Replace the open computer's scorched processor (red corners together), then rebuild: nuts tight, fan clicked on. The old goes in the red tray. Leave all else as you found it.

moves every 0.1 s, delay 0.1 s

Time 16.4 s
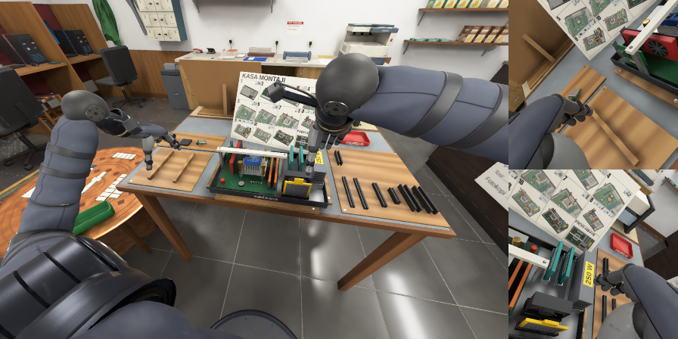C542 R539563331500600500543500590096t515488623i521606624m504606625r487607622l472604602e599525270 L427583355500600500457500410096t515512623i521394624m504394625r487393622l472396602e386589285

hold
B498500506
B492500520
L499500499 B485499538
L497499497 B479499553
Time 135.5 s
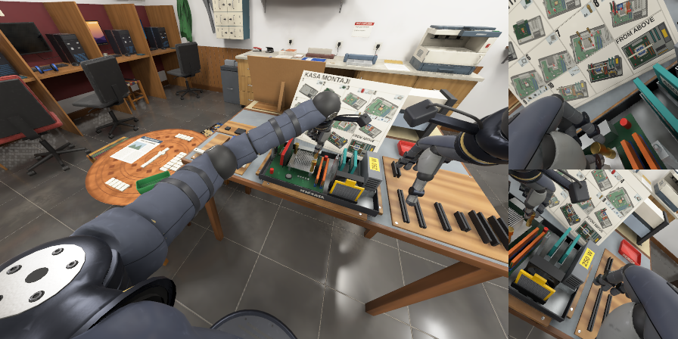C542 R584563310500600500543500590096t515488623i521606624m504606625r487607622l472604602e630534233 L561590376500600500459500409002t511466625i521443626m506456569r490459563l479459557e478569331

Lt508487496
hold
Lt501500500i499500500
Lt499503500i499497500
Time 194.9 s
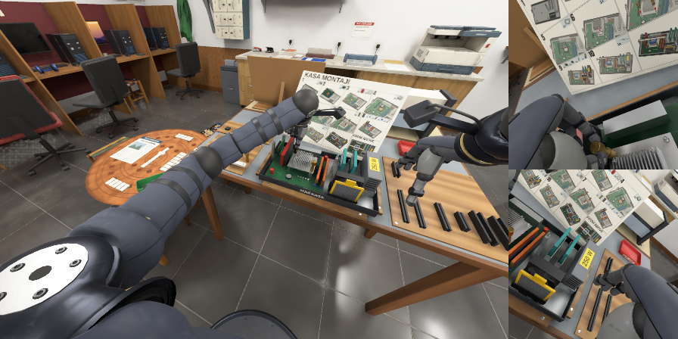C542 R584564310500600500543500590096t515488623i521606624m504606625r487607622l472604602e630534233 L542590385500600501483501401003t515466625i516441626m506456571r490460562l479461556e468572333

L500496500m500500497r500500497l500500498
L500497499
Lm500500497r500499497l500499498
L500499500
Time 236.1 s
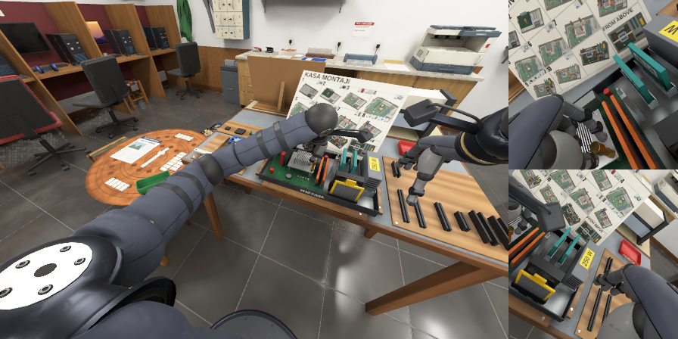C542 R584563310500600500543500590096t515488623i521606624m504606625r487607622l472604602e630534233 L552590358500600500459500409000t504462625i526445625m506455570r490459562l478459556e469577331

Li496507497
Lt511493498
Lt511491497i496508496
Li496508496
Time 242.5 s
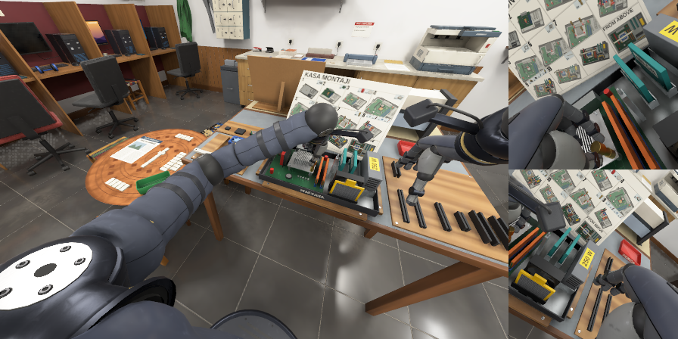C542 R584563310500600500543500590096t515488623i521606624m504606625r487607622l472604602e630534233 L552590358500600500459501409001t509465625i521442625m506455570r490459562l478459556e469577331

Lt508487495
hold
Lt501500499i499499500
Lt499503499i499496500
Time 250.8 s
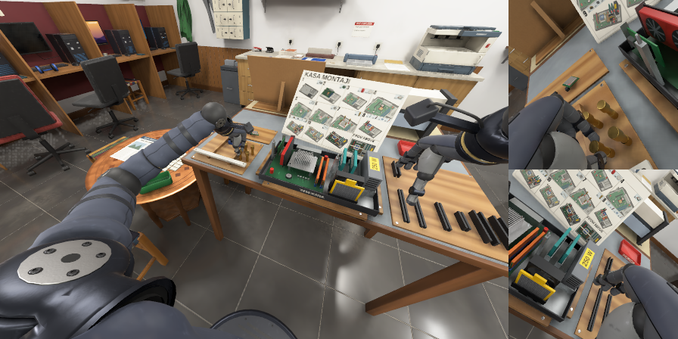C542 R584563310500600500543500590096t515488623i521606624m504606625r487607622l472604602e630534233 L486600385500600502458501409004t515466624i515439625m507455563r490458556l478458551e413580321

Lt500504500i500496500
Lt500506500i500495500m500500502r500501502l500501501
Lt500505500i499497500m500502504r500500504
Lm500502507r500501503l501502505
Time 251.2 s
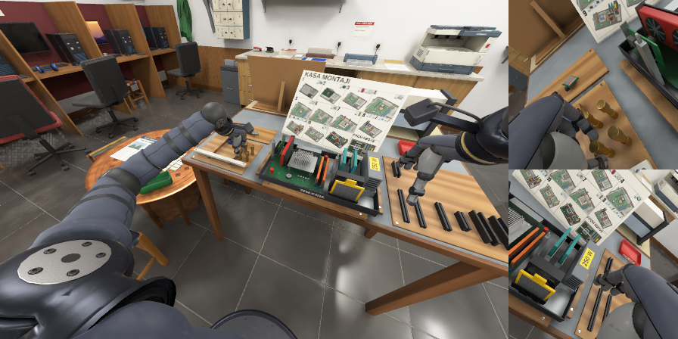C542 R584563310500600500543500590096t515488623i521606624m504606625r487607622l472604602e630534233 L486600385500600501458501409011t515471624i515434625m507455564r490459557l478459552e413580320

Lm500502505r500501507l501501504
Lt500501500m500502504r500501505
Lm500501503r500501504l501501503
L500499500r500500502
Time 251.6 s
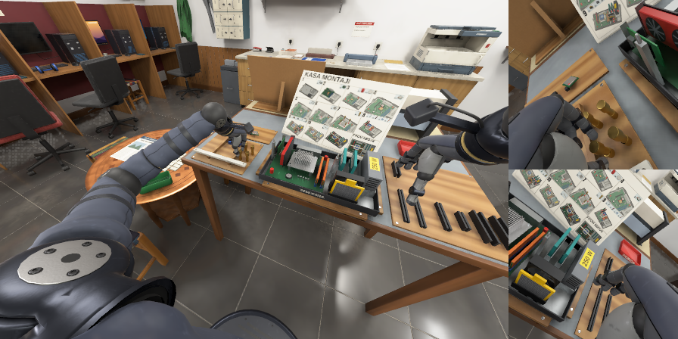C542 R584563310500600500543500590096t515488623i521606624m504606625r487607622l472604602e630534233 L486600385500600501458501409012t515473624i515433625m507458570r490460564l479460556e413580320

L500497500r500500502l500501502
L500492500m499499502l500500502
L500488500
L500486500
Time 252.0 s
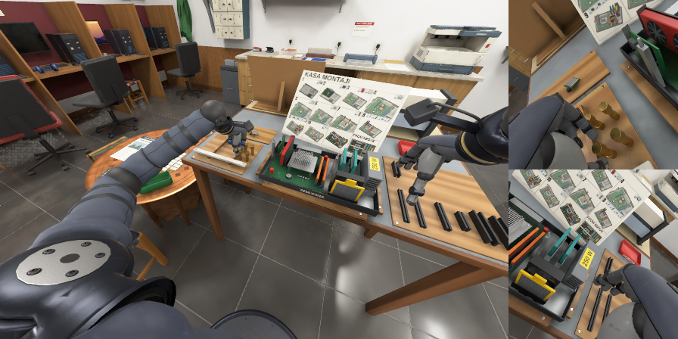C542 R584563310500600500543500590096t515488623i521606624m504606625r487607622l472604602e630534233 L486597385500600502458501409013t515473624i515433625m506458572r490460566l479461559e413579321

L500488499m500499501
Lm500499501
hold
Lm500499501
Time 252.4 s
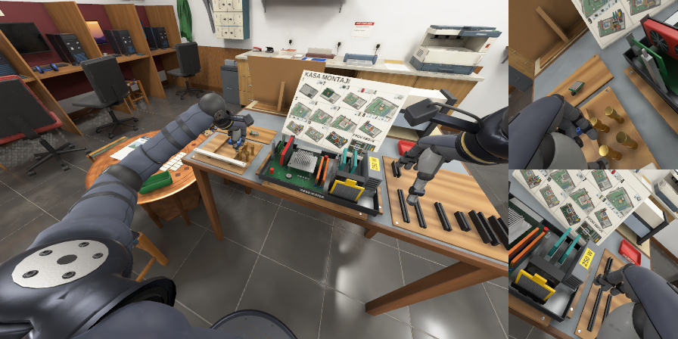C542 R584563310500600500543500590096t515488623i521606624m504606625r487607622l472604602e630534233 L486594385500600502458501409013t515473624i515433625m506457573r490460566l479461559e414578322

hold
L502494500
L507482499
L517472496
L532470493
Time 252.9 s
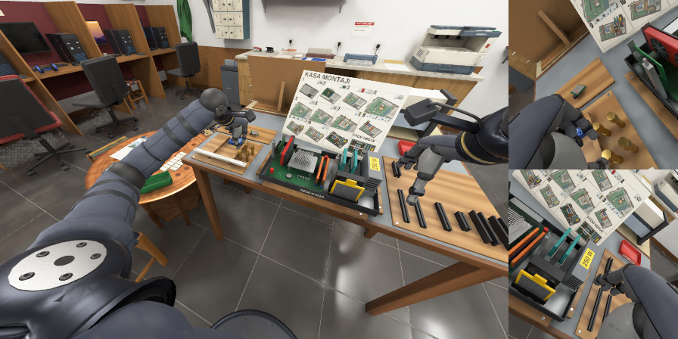C542 R584563310500600500543500590096t515488623i521606624m504606625r487607622l472604602e630534233 L488589384500600502458501409013t515473624i515433625m506457574r490460566l479461559e416577323

L544474490
L550481489
L553488488
L554494488
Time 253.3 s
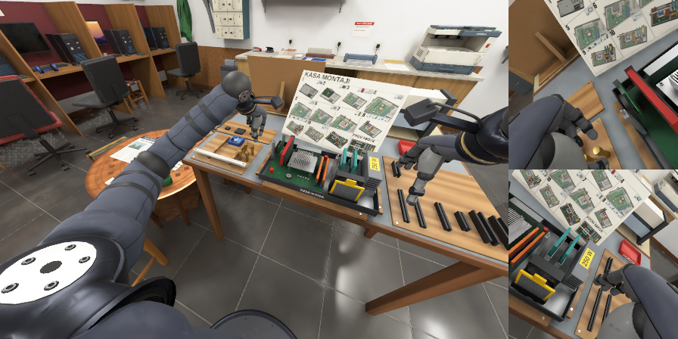C542 R584563310500600500543500590096t515488623i521606624m504606625r487607622l472604602e630534233 L507579380500600501458501409013t515473624i515433625m506457574r490460566l479461559e431574331

L554498487
L554503487499500500500e543495504
L553508488
L551514489
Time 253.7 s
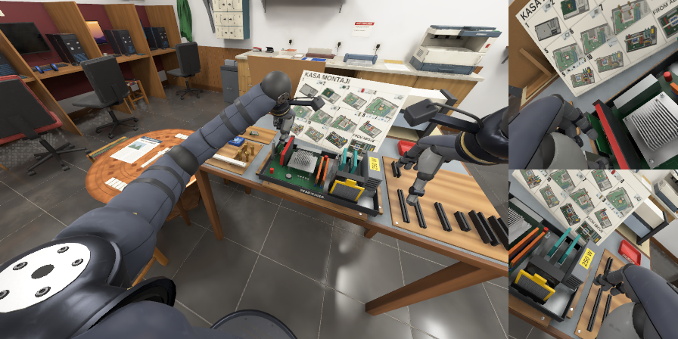C542 R584563310500600500543500590096t515488623i521606624m504606625r487607622l472604602e630534233 L531579375499600500458500409013t515473624i515433625m506457574r490460566l479461559e451572334

L543519490
L530523493
L516521496
hold
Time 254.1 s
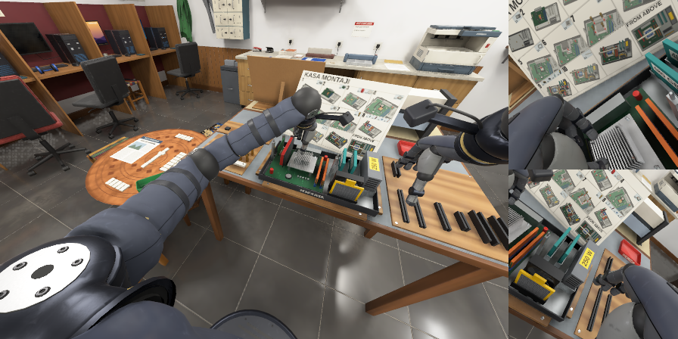C542 R584563310500600500543500590096t515488623i521606624m504606625r487607622l472604602e630534233 L547588372499600500458500409013t515473624i515433625m506457574r490460566l479461559e465574333

hold
L500500500
hold
L500500500t500501501i500498501m500500501
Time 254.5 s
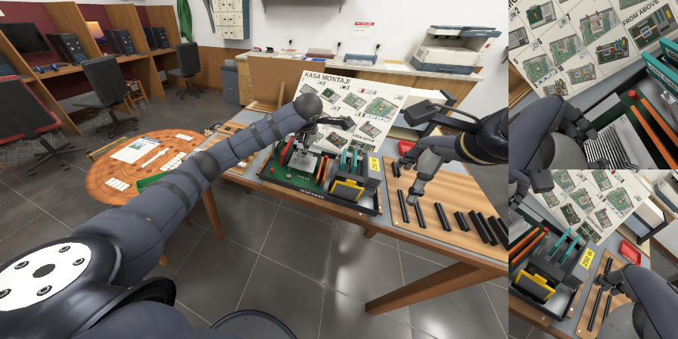C542 R584563310500600500543500590096t515488623i521606624m504606625r487607622l472604602e630534233 L548589371499600500458500409013t515473624i515433625m506457574r490460566l479461559e466575332

Lt500508502i500490502m499499510
Lt500521502i504477502m498490530
Lt501532499i507468499m498462546
Lt501531497m499447541
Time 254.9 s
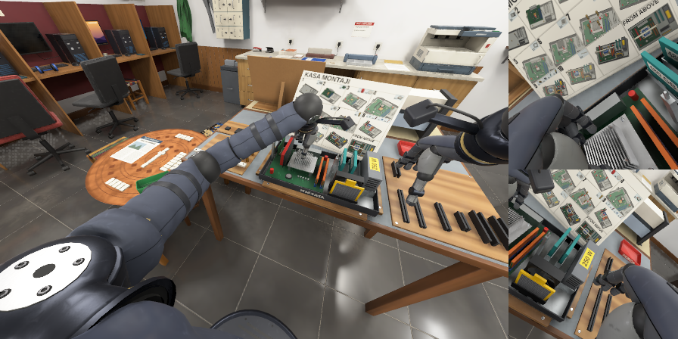C542 R584563310500600500543500590096t515488623i521606624m504606625r487607622l472604602e630534233 L548589371500600500458500409036t514486626i516417628m505453594r490460566l479461559e466575332

Li506484497m502449522
Li503493498m502469504
Lm502486499
hold
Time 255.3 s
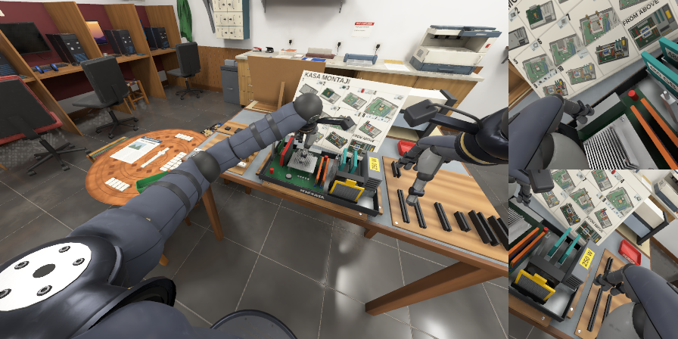C542 R584563310500600500543500590096t515488623i521606624m504606625r487607622l472604602e630534233 L548589371500600500458500409096t515512623i523395624m506397626r490460566l479461559e466575332

L500503499t500493501i500508501m500507500
L500510499500500499500t500489501i500512501m500512500
L500515499t500490501i500511500m500511500
L500516500m500504500
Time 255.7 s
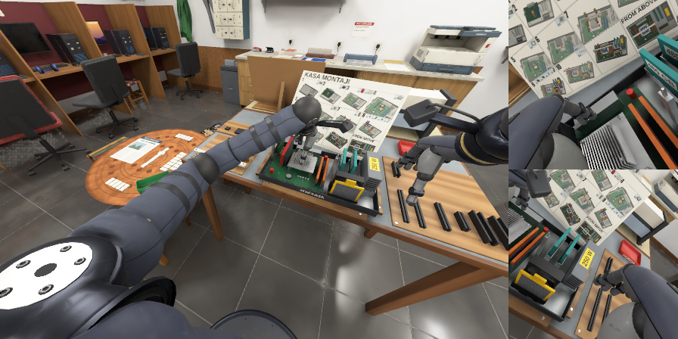C542 R584563310500600500543500590096t515488623i521606624m504606625r487607622l472604602e630534233 L548592371500600500458501409084t515504624i523405627m506403626r490460566l479461559e465576332

L500513500t500496500m500504500
Lt500496500i500499500m500502500
Lt500491501i500502501m500505500r500500498l500499499
Lt500498500i500502500m500501500r501500500l500499500
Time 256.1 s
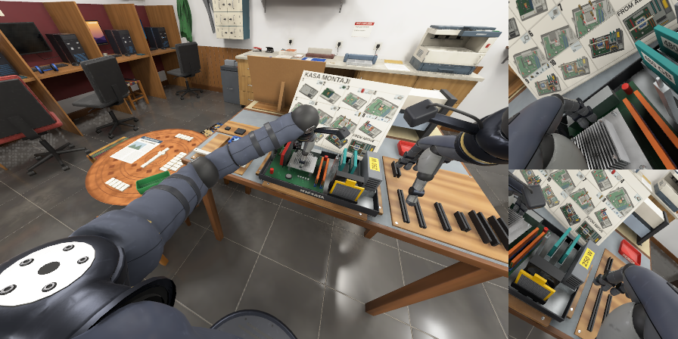C542 R584563310500600500543500590096t515488623i521606624m504606625r487607622l472604602e630534233 L548596371500600500458501409076t515498624i523407625m506408625r490460566l479461559e464579331

Lt500501500i500501500r500500501l500500501
Lt500498500i500503500m500505500r500500501
Li500504500m500505500
Lt500496500m500505500
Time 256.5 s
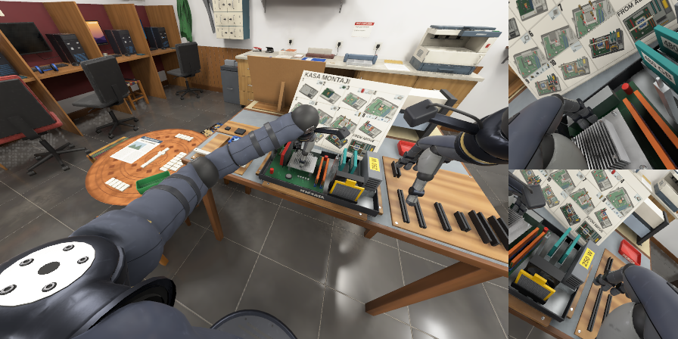C542 R584563310500600500543500590096t515488623i521606624m504606625r487607622l472604602e630534233 L548596371500600500458501409069t515495625i523410626m506411626r490460566l478461560e464579331

Lt500497500i500504500m500505500
Li500504500m500505500
Lt499497500i500504500m500505500
Li501504500m500505500
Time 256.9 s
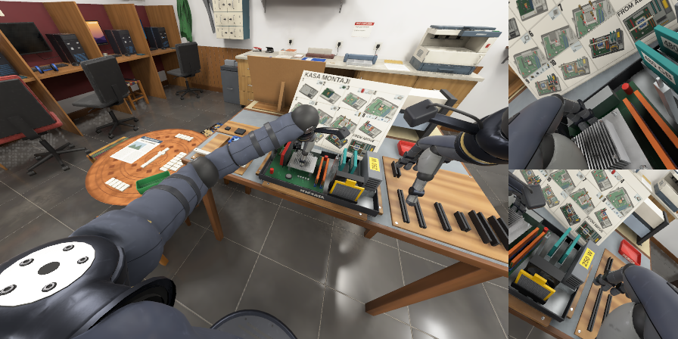C542 R584563310500600500543500590096t515488623i521606624m504606625r487607622l472604602e630534233 L548596371500600500458501409060t515492625i523416626m506418626r490460566l478461560e464579331

Lt500497500i501505500m500505500
Lt500497500m500500499
Lt500501500i500505500
Lt500496500i499502500m500504499l500500499
Lt501481498i499509499m500511498r500500497l501499498
Lt502467493i498515497m500517496l501500497
Lt503464491i498518496m500518495r500500497l501499497
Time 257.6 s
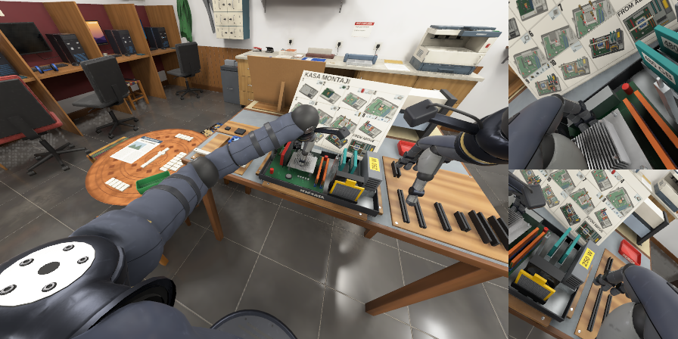C542 R584563310500600500543500590096t515488623i521606624m504606625r487607622l472604602e630534233 L548596371500600500458501409053t515489625i524421626m506421625r490460565l479461559e464579331

L499497500t503463491i498519496m499520495r500500497
L500492500r500500497l501500498
L500485500r500500497l500500498
L500481499r500500497l500500498
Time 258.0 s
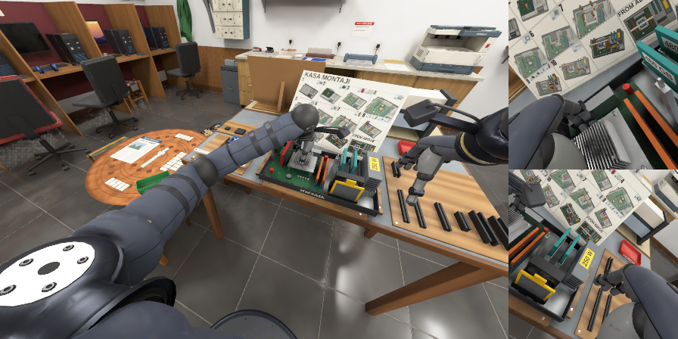C542 R584563310500600500543500590096t515488623i521606624m504606625r487607622l472604602e630534233 L548595371500600500458501409052t515488625i523421625m506421625r490460562l479460556e465579331

L500478499
L500479499r500499497l500499498
L500483500e502488503
hold
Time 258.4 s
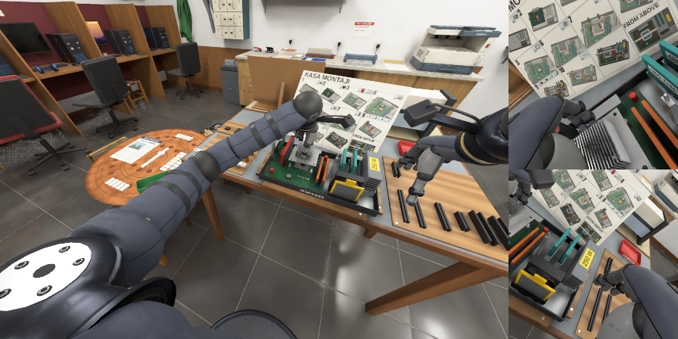C542 R584563310500600500543500590096t515488623i521606624m504606625r487607622l472604602e630534233 L548587371500600500458501409052t515488625i523421625m506422625r490460559l479460554e466574332

Lr499499499l500499498
L500499500
hold
Lt502463490r500499499
L499498499
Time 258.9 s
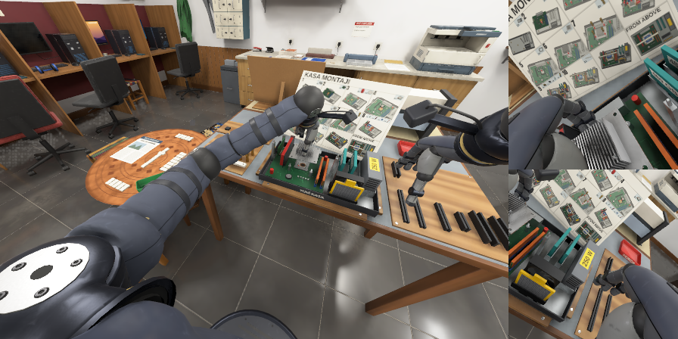C542 R584564310500600500543500590096t515488623i521606624m504606625r487607622l472604602e630534233 L548585371500600500458501409052t515488625i523421625m506422625r490458557l478458551e466573333

L496487501
L491475503
L478469508
L464470512
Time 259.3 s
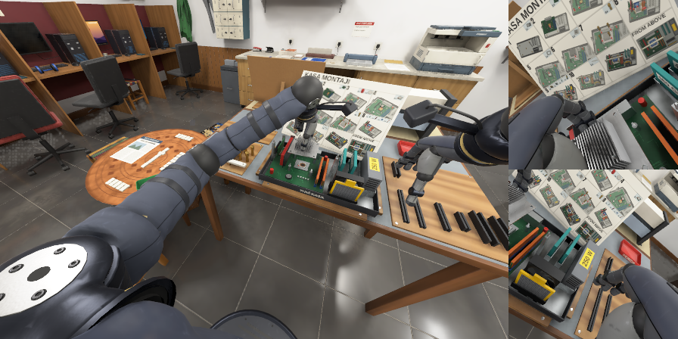C542 R584564310500600500543500590096t515488623i521606624m504606625r487607622l472604602e630534233 L545578372500600501458501409052t515488624i523421625m506422625r490458556l478458551e466570333

L453477516
L449486518t501463491i499519497r500499500
L448494518
L449499518e458501498
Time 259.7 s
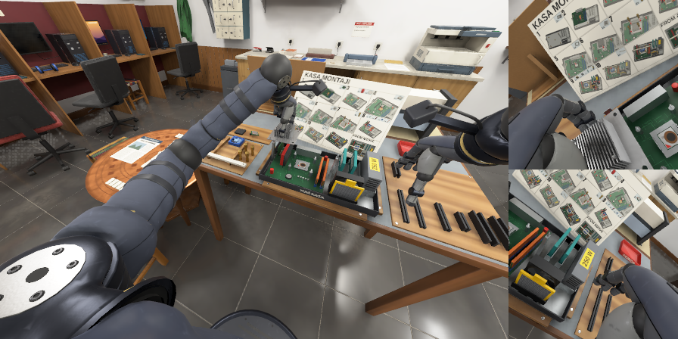C542 R584564310500600500543500590096t515488623i521606624m504606625r487607622l472604602e630534233 L525570379501600501458501409052t515488624i523421625m506422625r490457556l478458551e454567335

L449504518
L448507518
L449511518500501501500
L450515517
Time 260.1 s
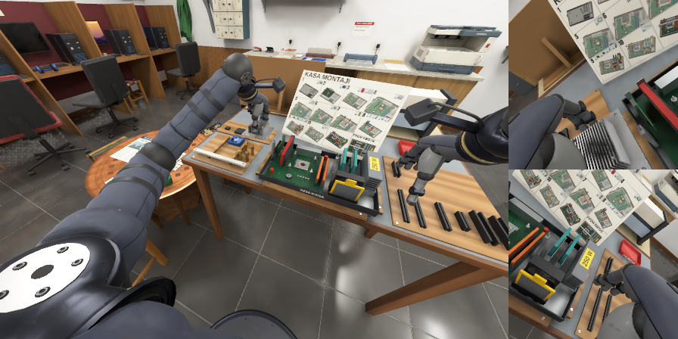C542 R584563310500600500543500590096t515488623i521606624m504606625r487607622l472604602e630534233 L503572387500600501458501409052t514488624i524422626m506421625r490457556l478458551e436569333

L452519517
L454523516
L457529515
L461534513
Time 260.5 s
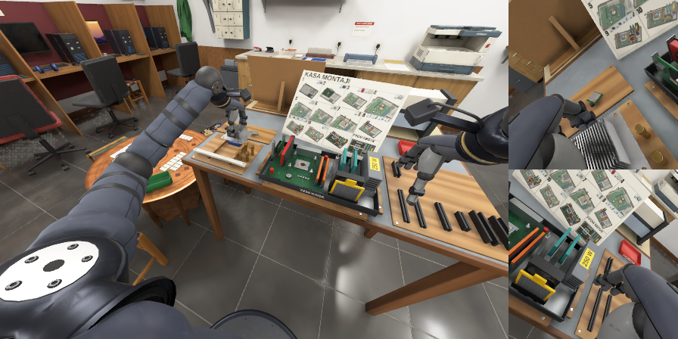C542 R584563310500600500543500590096t515488623i521606624m504606625r487607622l472604602e630534233 L482581394500600500457500409052t514488624i524422626m506421625r490457556l478458551e421572327

L472537510
L483535506
L493528502
L497518500
